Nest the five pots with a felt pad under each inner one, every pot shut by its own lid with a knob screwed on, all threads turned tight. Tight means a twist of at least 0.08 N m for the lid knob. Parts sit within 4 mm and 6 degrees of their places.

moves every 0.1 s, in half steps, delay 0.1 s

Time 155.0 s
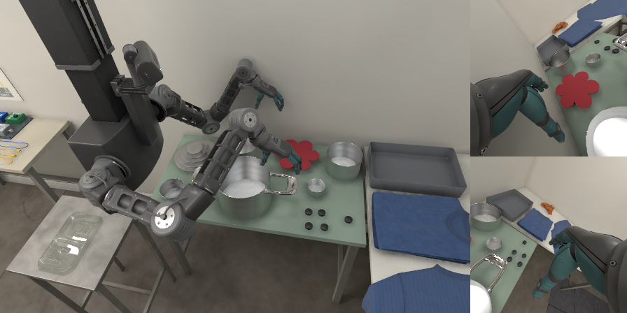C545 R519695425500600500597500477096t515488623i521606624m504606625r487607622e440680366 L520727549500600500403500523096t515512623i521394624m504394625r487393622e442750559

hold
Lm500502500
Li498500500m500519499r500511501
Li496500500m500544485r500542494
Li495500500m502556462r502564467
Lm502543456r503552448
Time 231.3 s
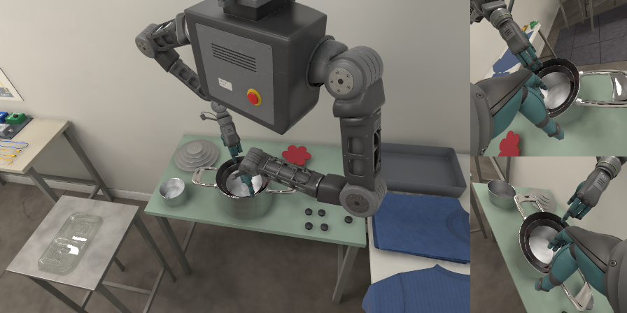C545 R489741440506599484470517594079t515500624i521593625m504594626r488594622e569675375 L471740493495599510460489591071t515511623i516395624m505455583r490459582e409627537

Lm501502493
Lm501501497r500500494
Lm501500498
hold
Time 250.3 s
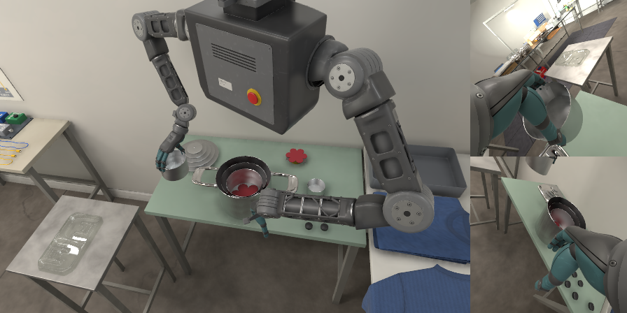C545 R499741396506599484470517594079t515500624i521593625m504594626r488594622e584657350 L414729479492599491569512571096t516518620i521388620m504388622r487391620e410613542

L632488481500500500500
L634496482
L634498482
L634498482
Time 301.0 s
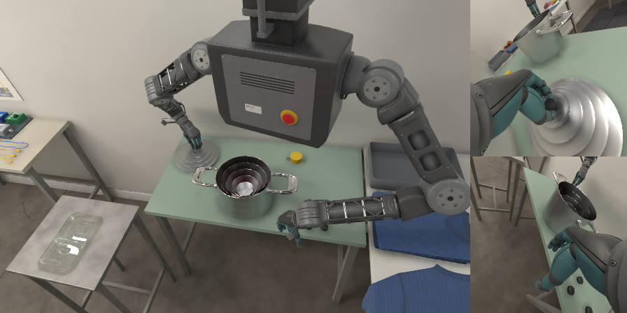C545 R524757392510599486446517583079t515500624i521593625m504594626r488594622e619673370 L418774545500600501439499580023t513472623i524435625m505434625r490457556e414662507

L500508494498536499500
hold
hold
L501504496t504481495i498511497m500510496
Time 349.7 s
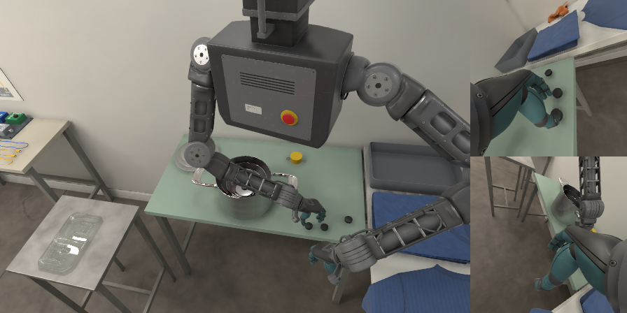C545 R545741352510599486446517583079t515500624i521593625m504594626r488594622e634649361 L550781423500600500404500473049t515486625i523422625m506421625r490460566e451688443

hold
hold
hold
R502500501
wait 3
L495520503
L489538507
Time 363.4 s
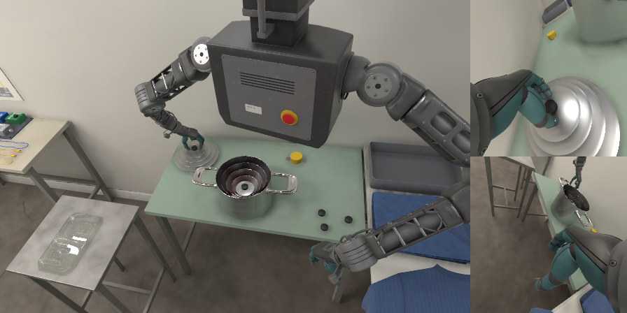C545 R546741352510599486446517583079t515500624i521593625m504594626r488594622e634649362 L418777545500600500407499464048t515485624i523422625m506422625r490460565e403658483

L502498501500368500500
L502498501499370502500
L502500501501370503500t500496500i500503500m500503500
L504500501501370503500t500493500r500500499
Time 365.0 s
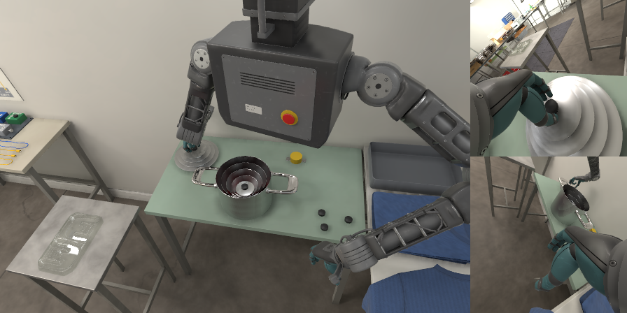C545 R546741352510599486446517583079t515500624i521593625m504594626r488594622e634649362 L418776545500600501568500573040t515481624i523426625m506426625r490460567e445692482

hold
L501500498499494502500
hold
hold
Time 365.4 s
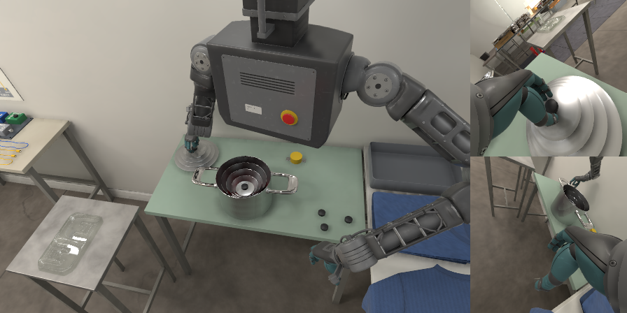C545 R546741352510599486446517583079t515500624i521593625m504594626r488594622e634649362 L419777545500600500548500588040t515481624i523426625m506426625r490460567e447692485

hold
hold
L497498501t500489500i500511500m500511500
Li500512500
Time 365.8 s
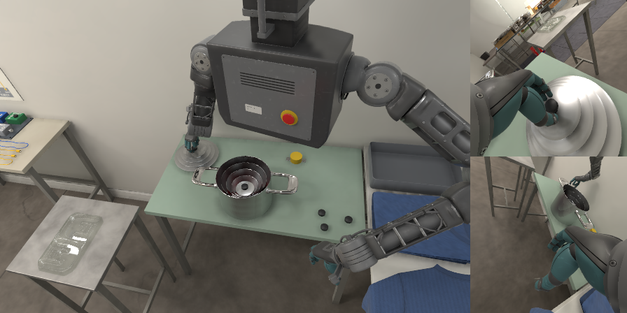C545 R546741352510599486446517583079t515500624i521593625m504594626r488594622e634649362 L419776545500600500548500588036t515479624i523428625m506428625r490460567e447692485

L497498501t500489500i500512500m500512500
Lt500499500i500501500m501500500
Lt501486496i499505498m500505497r500500498
L500502500t503472490i498511495m500510494r500500497
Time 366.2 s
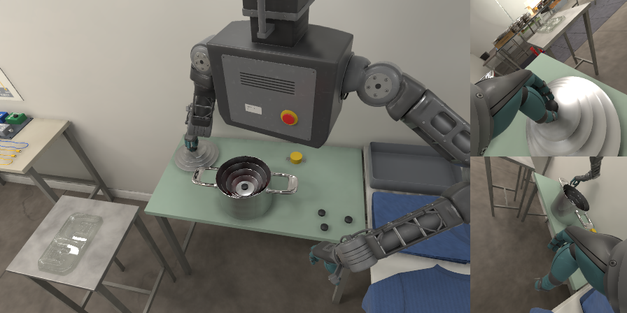C545 R546741352510599486446517583079t515500624i521593625m504594626r488594622e634649362 L418776545500600500548500588026t515475625i524434626m506433626r490460566e447692485

L500504500t504465485i498517493m499516492
L500504500500508500500t504467486m499516493r500500497
L500504500500550500500t504467486i497518494m499518493r500500497e475496467
L500504500500596500500
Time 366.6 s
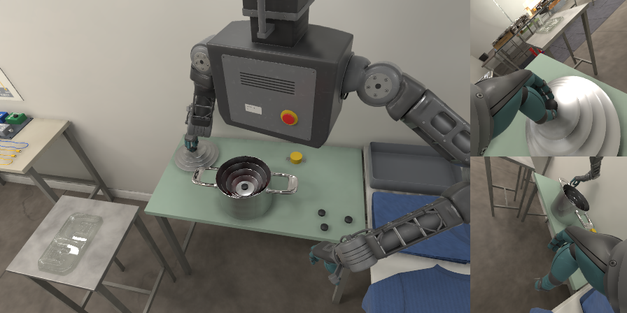C545 R546741352510599486446517583079t515500624i521593625m504594626r488594622e634649362 L418777545500600500558500581023t516472624i525434625m505434625r490460562e446692483

L501506496500624500500r500500497
L503506497501630498500e416462416
L503504497499632497500t501467486i497519494m501516493r500499497
L503504497498632499500e396430444
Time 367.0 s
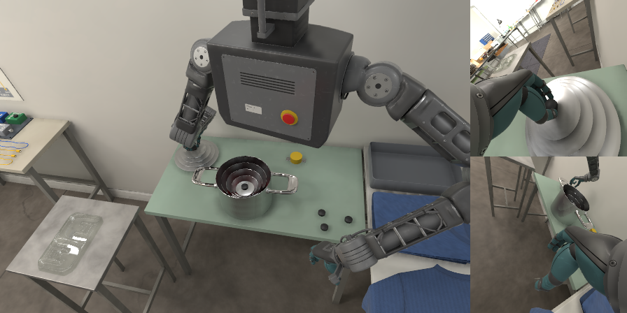C545 R546741352510599486446517583079t515500624i521593625m504594626r488594622e634649362 L418777545500600500600500509022t518472624i524434625m505435625r490460559e430685467

L503506497500632500500
L503506497501632498500i498519494r500499498e398408484
L506506496501632496500
L506506496499630496500e417406528
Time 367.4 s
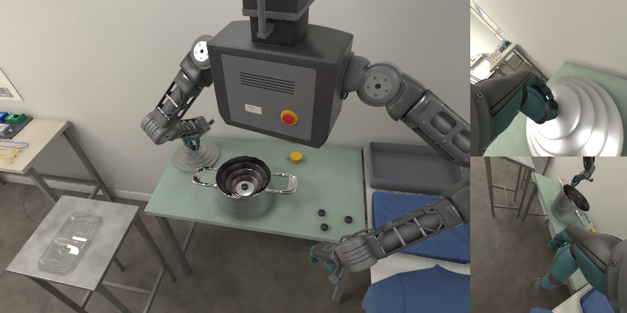C545 R545741352510599486446517583079t515500624i521593625m504594626r488594622e634649362 L417777546499600501568501427023t517472624i524434625m506434625r490458557e411668463

L506506496499630497500t500467487r500499499
L504506495501632498500
L504506495501632498500
L502506494499632497500
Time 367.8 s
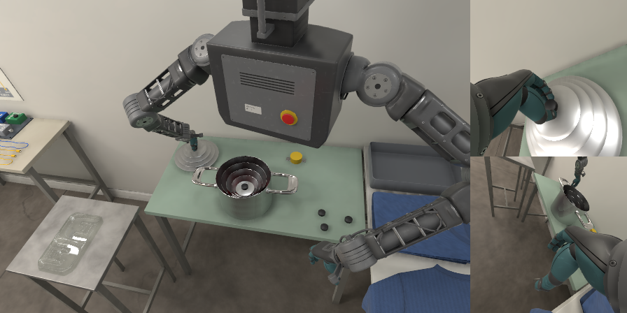C545 R545741352510599486446517583079t515500624i521593625m504594626r488594622e634649362 L418777546499600501486501401023t514472624i525435625m507434625r490457556e401656469

L500506494498630499500t504467486i497517494
L500506494499630497500e516522562
L500506494501632498500
L499506496501632498500
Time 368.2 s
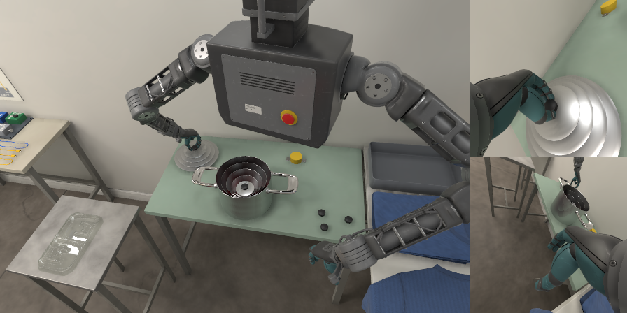C545 R545741352510599486446517583079t515500624i521593625m504594626r488594622e634649362 L418777546500600501414500449023t513472624i525436625m507434625r490457556e403659481

L499506496500632500500t506466486
L499506497498632499500
L499506497498632499500
L499506496498630499500
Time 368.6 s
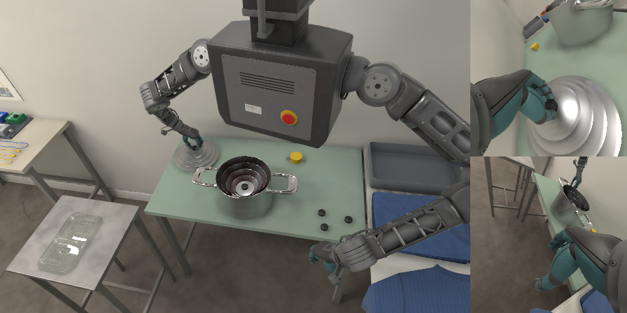C545 R546741352510599486446517583079t515500624i521593625m504594626r488594622e634649362 L418777546500600501407500536023t515472624i525436625m507434625r490457556e412663500

L499506496500630500500
L499504497500624500500t504474491i497513496m499513496
L499504497498582499500t501491498i499504499m500504499
L499502497497536501500t500501500i500499500m500499500
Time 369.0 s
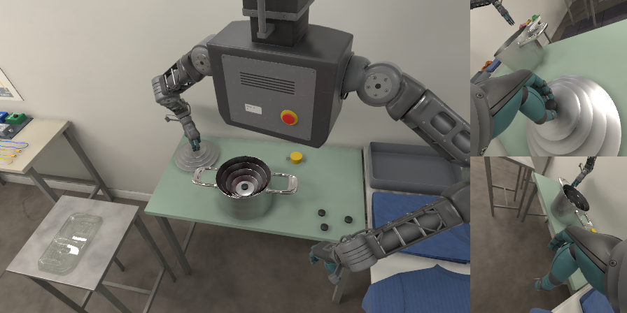C545 R546741352510599486446517583079t515500624i521593625m504594626r488594622e634649362 L418776546500600501459500591024t516473624i525435625m506434625r490457556e418664510

L497500495t499503500i500497500m500497500
L497500497500492500500t500504500i500495500m500495500
L501500498500450500500t500508500i500491500m500490500r500502504
L502500501500404500500i499493500m500493500r500503506e482504465
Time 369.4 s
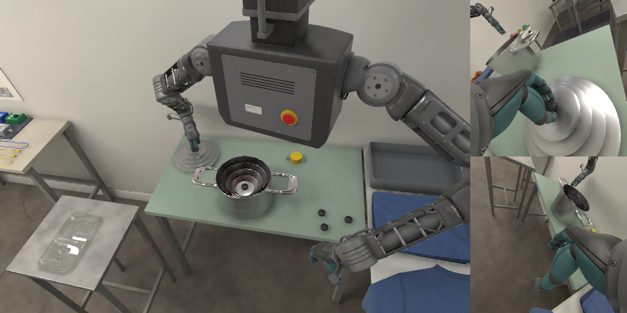C545 R546741352510599486446517583079t515500624i521593625m504594626r488594622e634649362 L418776546500600500451500587034t515478624i525429625m506428625r490458556e417664510

L499500497499376502500t500504500m500497500r500503507
L499502496499370502500i499499500r500501506
L503500499499368502500t500499500
L502500501500368500500r500499503e450478408
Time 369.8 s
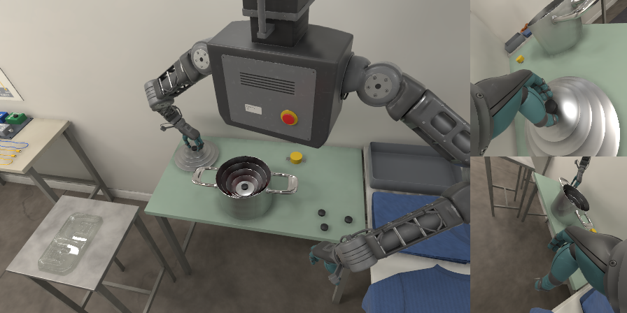C545 R546741352510599486446517583079t515500624i521593625m504594626r488594622e634649362 L418777545499600500402499519042t515482624i524425625m506425625r490460564e409662497

L500498500500368500500
L501500498500370500500
L502498501502370501500
L501498503502368501500
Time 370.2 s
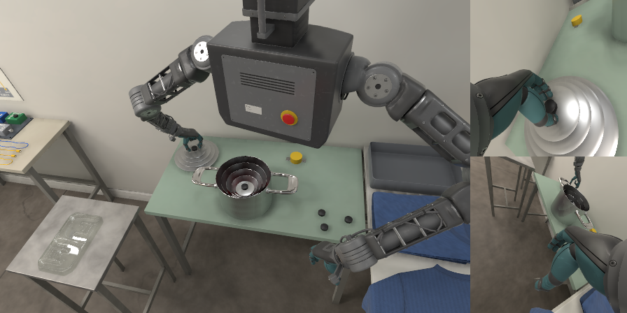C545 R546741352510599486446517583079t515500624i521593625m504594626r488594622e634649362 L418777545500600499424499435041t515481624i524425625m506425625r490460566e402657479

L502498501502368501500
L502498501500368500500
L502500501499370502500e510514468
L502500501499370502500e525538468
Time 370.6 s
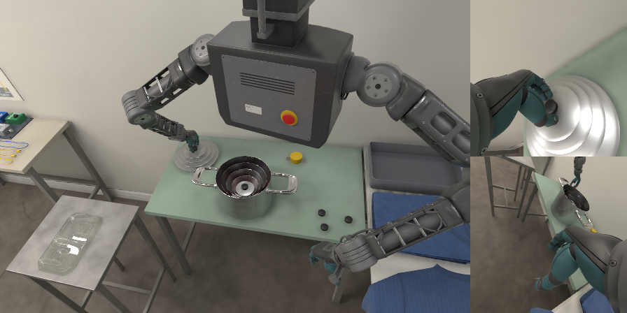C545 R546741352510599486446517583079t515500624i521593625m504594626r488594622e634649362 L418777545500600500503500400041t515481624i524425625m506425625r490460566e401656469

L504500501499370502500
L504500501499370502500e567586463
L504500501499370502500
L501500503499370502500e597598498
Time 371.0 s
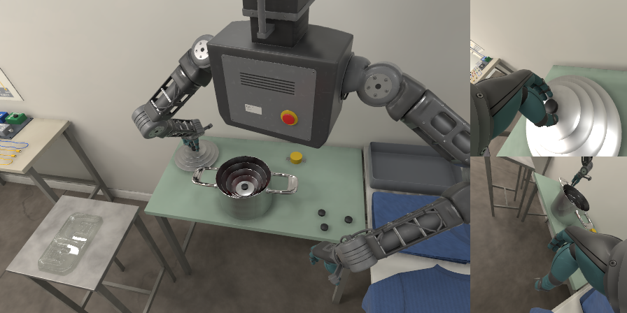C545 R546741352510599486446517583079t515500624i521593625m504594626r488594622e634649362 L418777545500600500580500440041t515481624i524425625m506425625r490460566e413671462

L502500501499370502500
L501498504499370502500e603580546
L501500503499368502500
L499500504499368502500
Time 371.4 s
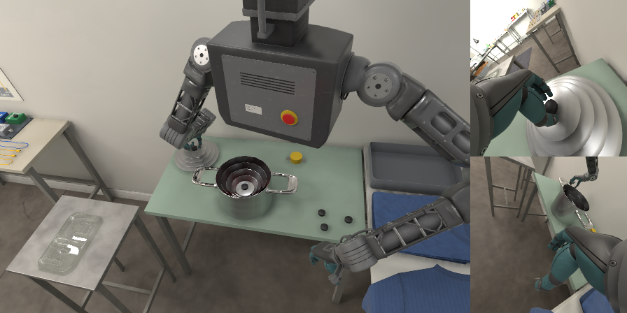C545 R546741352510599486446517583079t515500624i521593625m504594626r488594622e634649362 L418777545500600501597499526041t515481624i524425625m506425625r490460566e433687469

L502500501497370501500e583536589
L502498501497378501500
L502498501497420501500
L502500501500466500500
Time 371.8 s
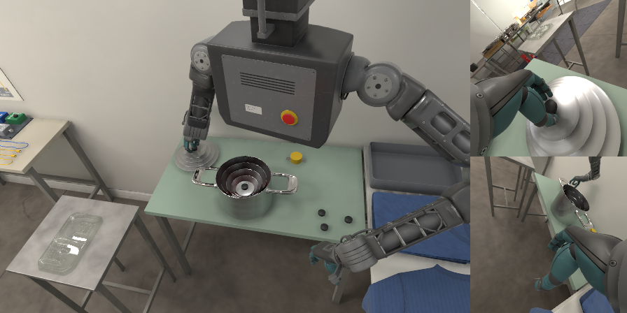C545 R546741352510599486446517583079t515500624i521593625m504594626r488594622e634649362 L418776545500600500550500586041t515481624i524425625m506425625r490460566e446692485

hold
hold
hold
hold
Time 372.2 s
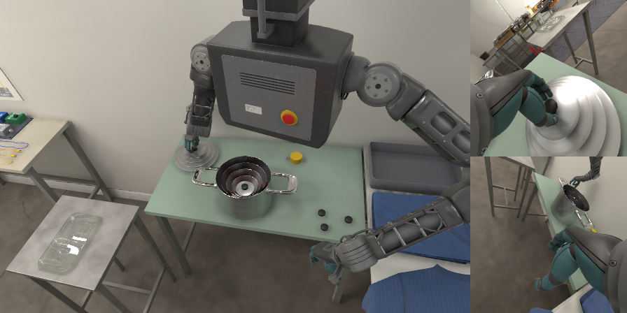C545 R546741352510599486446517583079t515500624i521593625m504594626r488594622e634649362 L418777545500600500548500588041t515481624i524425625m506425625r490460566e446692485

hold
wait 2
L501500498
L501500496t500494500i500506500m500505500
L499498496t500488500i500512500m500512500
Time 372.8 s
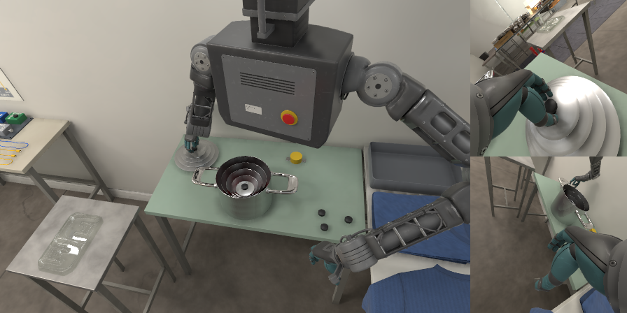C545 R546741352510599486446517583079t515500624i521593625m504594626r488594622e634649362 L418777545500600500548500587039t515480624i524426625m506426625r490460566e446692485

Li500512500
Lt500489500m500511500
Lt501492497i499502498m500502498r500500499
Lt502478493i498507497m499507496r500500497
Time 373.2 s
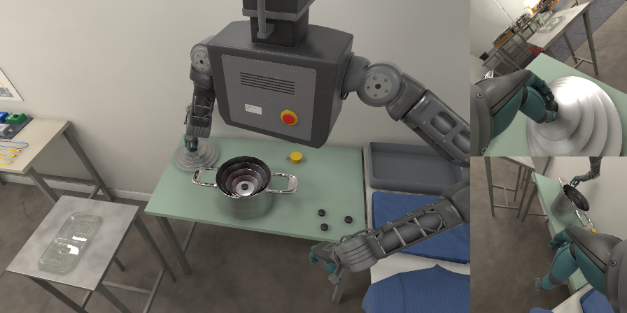C545 R546741352510599486446517583079t515500624i521593625m504594626r488594622e634649362 L418776544500600500548500588026t515475625i524435626m507434626r490460566e446692484

Lt504467485i497514494m499513492
Lt503468487m499515493r500500497
Lt503468487i498519494m499518493r500500497
hold
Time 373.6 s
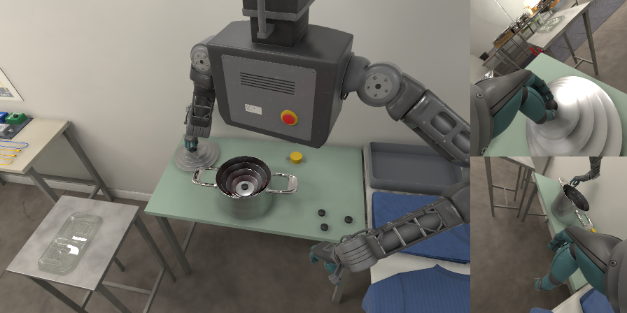C545 R546741352510599486446517583079t515500624i521593625m504594626r488594622e634649362 L418776544500600500548500587023t515471624i523434625m506433625r490459562e446692485

Lr500500497
L500500500r500499497
L500502500
Lr500499497
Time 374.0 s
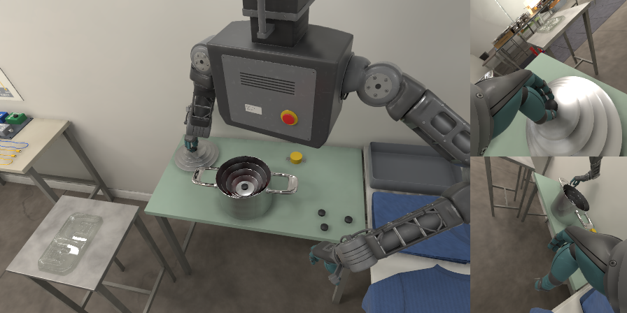C545 R546741352510599486446517583079t515500624i521593625m504594626r488594622e634649362 L418777544500600500548500588023t514472624i525435625m505434625r490459558e446692485

L502504501500508500500
L502506501500550500500
L502506501500596500500r500499499
L503506499500624500500e429474419
